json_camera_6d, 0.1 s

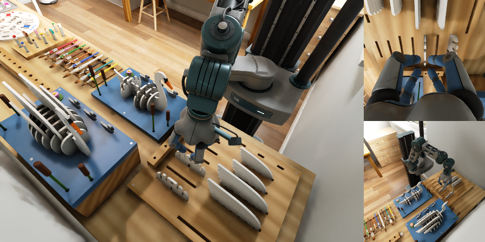R 30 76 582, -7 59 80, -99 8 -15, 31, tips 0 -25 158, 25 0 157, 0 25 157, -25 0 157. Base. Camera 1491, 7 -60 -80
{"arm": {"position": [0.030, 0.076, 0.582], "rotation": [0.155, 0.801, -0.579, -0.985, 0.084, -0.149], "gripper": 0.031, "thumb": [0.000, -0.025, 0.158], "index": [0.025, 0.000, 0.157], "middle": [0.000, 0.025, 0.157], "ring": [-0.025, 0.000, 0.157]}, "base": [0.000, 0.000, 0.000]}

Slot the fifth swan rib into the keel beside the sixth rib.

{"arm": {"position": [0.033, 0.083, 0.582], "rotation": [0.155, 0.798, -0.582, -0.985, 0.084, -0.148], "gripper": 0.031, "thumb": [0.000, -0.024, 0.158], "index": [0.025, 0.000, 0.157], "middle": [0.000, 0.025, 0.157], "ring": [-0.025, 0.000, 0.157]}, "base": [0.000, 0.000, 0.000]}
